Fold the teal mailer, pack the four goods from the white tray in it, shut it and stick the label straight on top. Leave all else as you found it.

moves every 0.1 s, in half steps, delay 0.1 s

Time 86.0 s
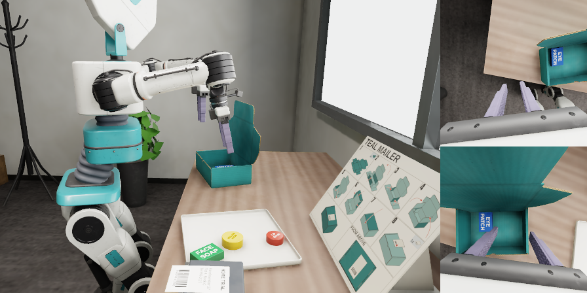C515 R507583546521598504513501401088e496504469 L476570629500600500530500405036e409510662

R500480391497516500500
R500482391499516501500
R501484390499518501500
R503492391499518501500e453506410
R501502392497516500500
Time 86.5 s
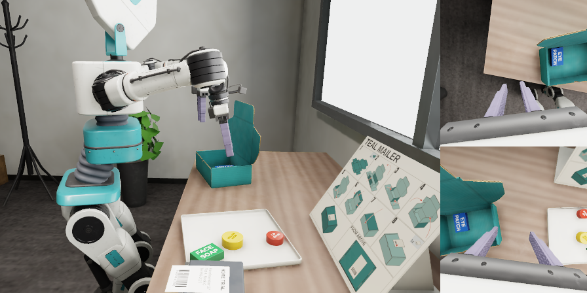C515 R508577512521598500496501400088e485504435 L476570628500600500530500405036e409510662

R500512394497516500500
R500520394499516501500
R500528394499516501500
R500532394497516500500
R500534394497516500500
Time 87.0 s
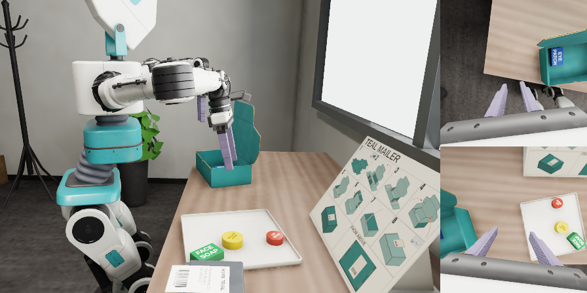C515 R508581486520598497482501402088e471512416 L476570628500600500530500405036e409510662

R501534395500516500500
R501534395500516500500
R501534395497516500500
R499534395497516500500
R499534395499516499500e426528480
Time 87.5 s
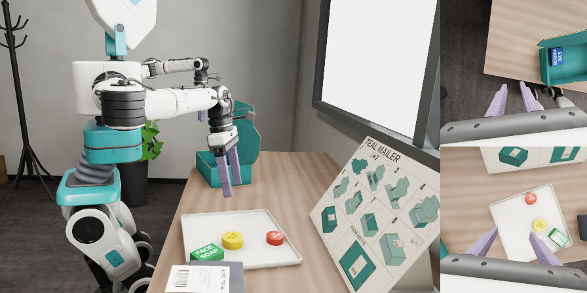C515 R509591454519598493466500406088e444524401 L476570629501600500530500405036e409510662

R501534395499516499500e430528484
R502530404500516500500e446522491
R500518441
R499506480
hold
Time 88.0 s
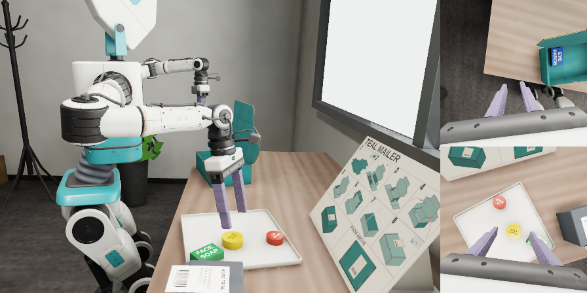C515 R509599431518598492456501410088e432529398 L476570628500600500530500405036e409510662

hold
hold
hold
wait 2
R500502500
hold
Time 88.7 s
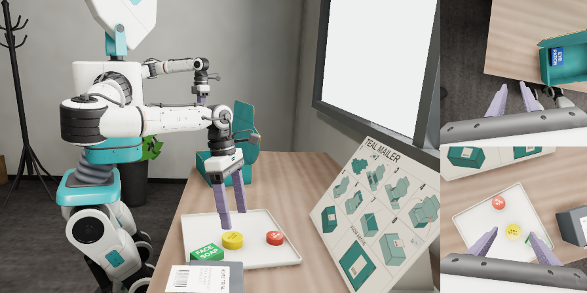C515 R509599431518598491456500410088e432529398 L476570629500600500530500405036e409510662

hold
hold
R499518501500502500497
R496538502500502500496
R497542500
R500538500499500499497
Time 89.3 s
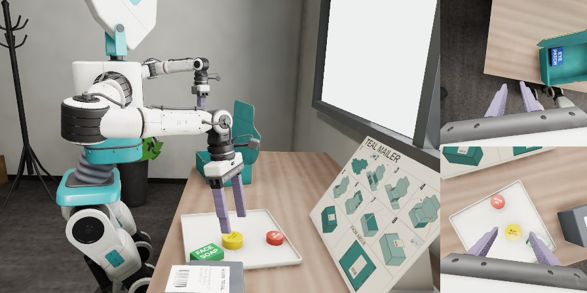C515 R508603432518598491455500411084e433528398 L476570629500600500530500405036e409510662

R500534500
R500532500500500500497
R500532500
R499530501500500500497
R500518500
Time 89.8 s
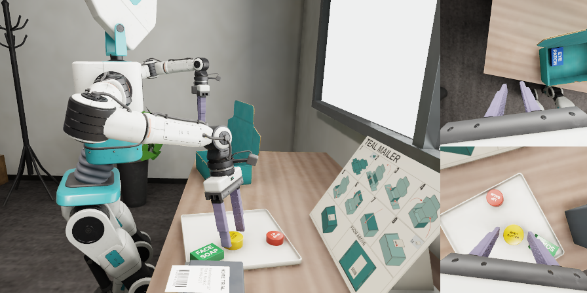C515 R508614431518598490455499411075e436527399 L476570629501600500530500405036e409510662

hold
hold
R500500500500500500497
R500500500500500500496
R500500500500500500497
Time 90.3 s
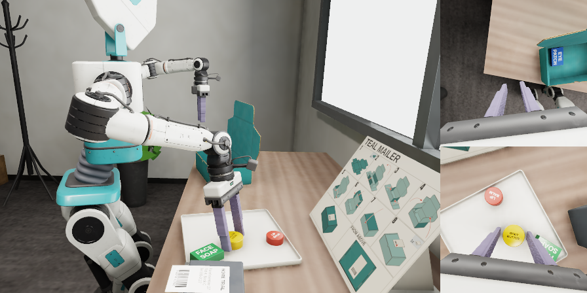C515 R508615431518598490455499411071e436527399 L476570629500600500530500405036e409510662

hold
R500500500500500500497
hold
R500500500500500500497
hold
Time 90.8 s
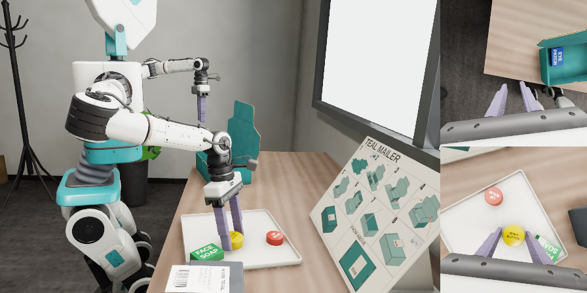C515 R508615431518598490455499411063e436527399 L476570629500600500530500405036e409510662

R499500501500500500497
hold
R500500500500500500497
hold
R500500500500500500497
